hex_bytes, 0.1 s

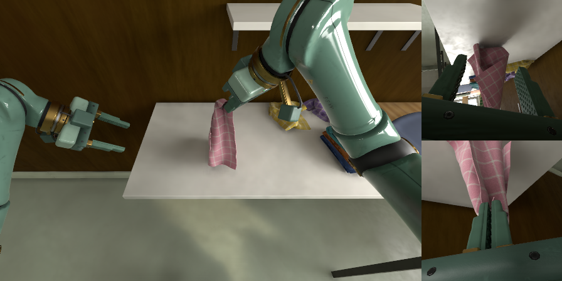R 49 240 326, -35 86 38, -76 -2 -65, 3. L -241 329 311, 67 70 25, 0 -34 94, 61. Base. Head 0 48. Camera 1270, 0 74 67, 100 0 0

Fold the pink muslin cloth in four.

7DD8157B67927B4748FFF800800800800800800732800800800800800
